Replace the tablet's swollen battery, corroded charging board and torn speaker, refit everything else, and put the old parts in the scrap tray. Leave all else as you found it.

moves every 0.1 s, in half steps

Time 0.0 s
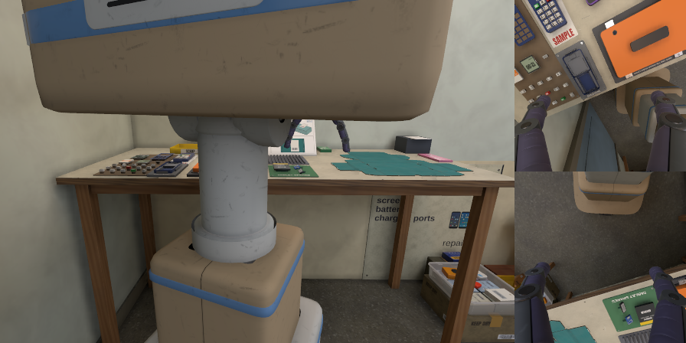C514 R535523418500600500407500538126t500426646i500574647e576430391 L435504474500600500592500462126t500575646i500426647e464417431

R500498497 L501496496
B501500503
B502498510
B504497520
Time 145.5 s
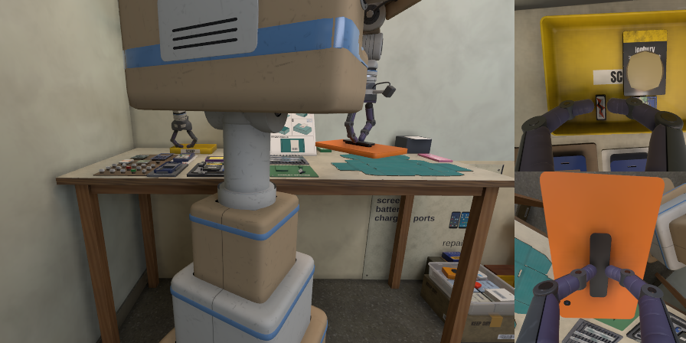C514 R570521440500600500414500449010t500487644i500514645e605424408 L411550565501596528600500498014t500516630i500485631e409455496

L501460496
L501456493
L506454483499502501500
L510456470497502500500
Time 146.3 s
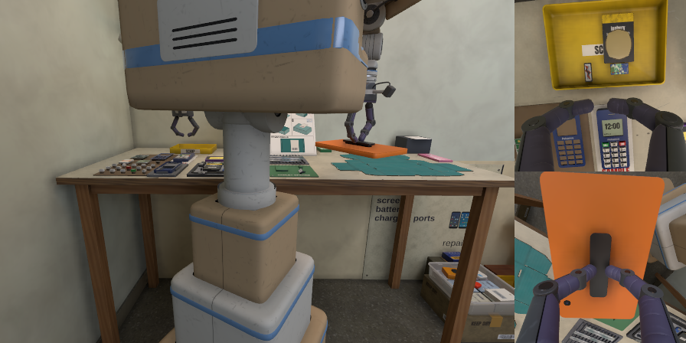C514 R570521440500600500414500449010t500487644i500514645e605424408 L416535553501597523600500495015t500516630i500485631e396443489

L542494403489504500500
L543496401489504500500
L542498403487504501500
L541498404487502501500
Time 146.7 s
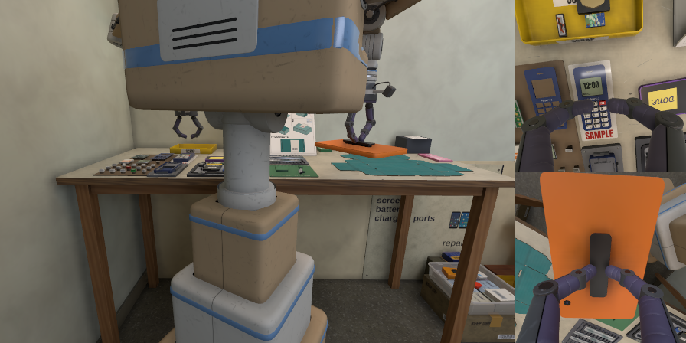C514 R570521440500600500414500449010t500487644i500514645e605424408 L426534530501599516600501492015t500516630i500485631e390443485

L542498403489502500500
L542498400489504500500
L542498403489504500500
L542498406487504501500
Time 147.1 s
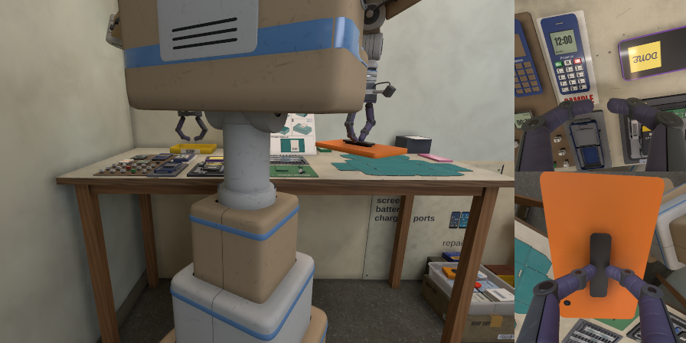C514 R570521440500600500414500449010t500487644i500514645e605424408 L434534510501600509599500489015t500516630i500485631e389443485

L539498408487504501500
L536498417489502500500
L526498438490502498500
L516498459
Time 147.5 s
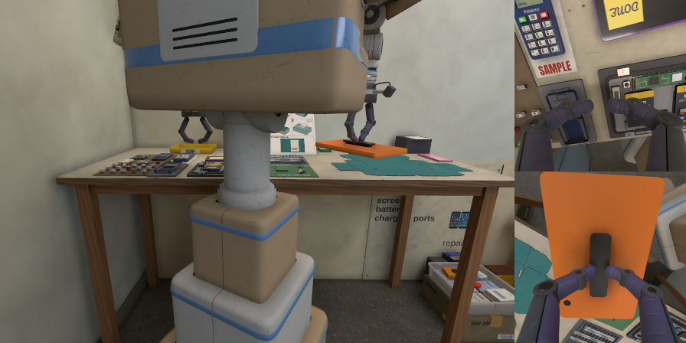C514 R570521440500600500414500449010t500487644i500514645e605424408 L441534493500600502599500487015t500516630i500485631e393443488

L507498479
L503498492497500500500
hold
hold
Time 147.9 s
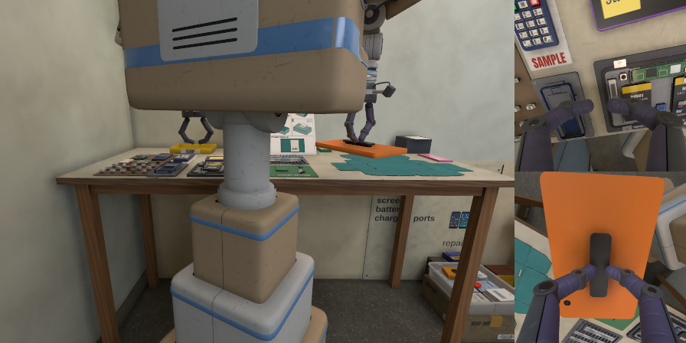C514 R570521440500600500414500449010t500487644i500514645e605424408 L442534491500600500599500487015t500516630i500485631e394443488

hold
B502494502
B507482506
B512470510
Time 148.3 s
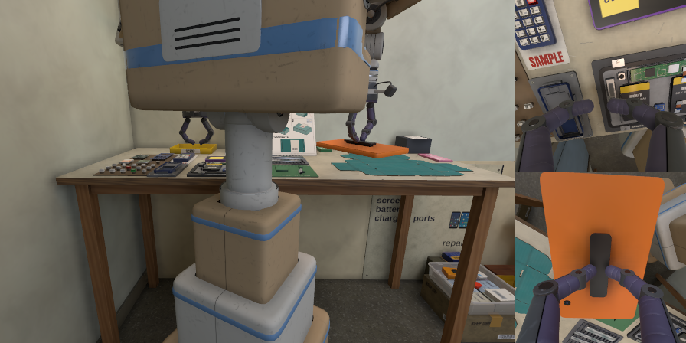C514 R571521440500600500414500449010t500487644i500514645e608424409 L443535490501600500599499487015t500516630i500485631e397443487

L510494496 B516458514
B519450516
B522445518
B522444519
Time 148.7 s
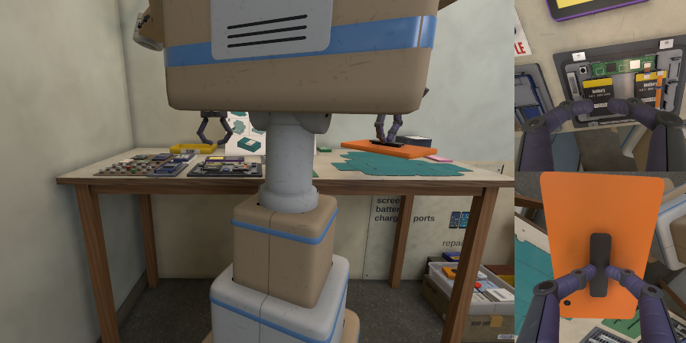C514 R593521440500600500417500445010t500487644i500514645e629424411 L463534484500600500600500492015t500516630i500485631e415443480

B522444519
B521447517
B519452515
B514463512
